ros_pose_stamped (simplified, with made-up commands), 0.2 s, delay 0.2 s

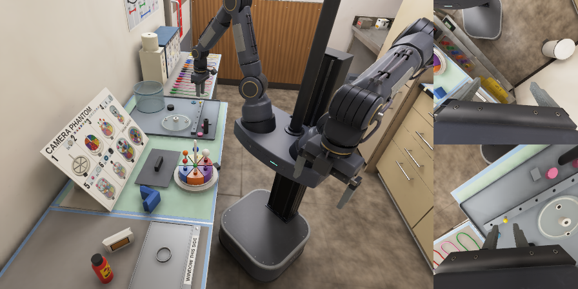R 111 -525 109, 1 0 -100, 94 34 1, 32. L 396 323 308, 0 0 -100, 0 100 0, 110. Base. Camera 854 459 758, -52 -58 -63, -76 64 4
right_pose: {position: {x: 0.1114, y: -0.5246, z: 0.1090}, orientation: {x: 0.575, y: 0.818, z: 0.004, w: 0.002}}
right_gripper: {position: 0.0318}
left_pose: {position: {x: 0.3963, y: 0.3229, z: 0.3076}, orientation: {x: 0.000, y: -1.000, z: 0.000, w: 0.001}}
left_gripper: {position: 0.1100}
base: {forward: 0.0000, left: 0.0000, turn_left: 0.000}

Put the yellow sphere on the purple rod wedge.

right_pose: {position: {x: 0.1099, y: -0.5264, z: 0.0860}, orientation: {x: 0.586, y: 0.810, z: -0.002, w: 0.000}}
left_pose: {position: {x: 0.3966, y: 0.3225, z: 0.3075}, orientation: {x: 0.000, y: -1.000, z: 0.000, w: 0.000}}
